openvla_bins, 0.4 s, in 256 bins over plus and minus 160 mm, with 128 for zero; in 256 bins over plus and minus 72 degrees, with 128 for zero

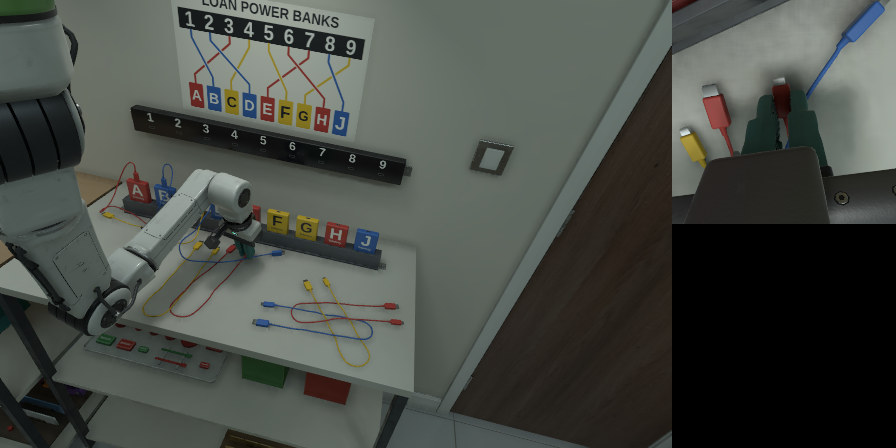R -243 75 991, -3 65 76, 91 33 -24, 12. Base. Camera 1549, 13 -81 -58

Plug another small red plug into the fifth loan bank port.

124 111 99 140 143 169 0 128 128 128
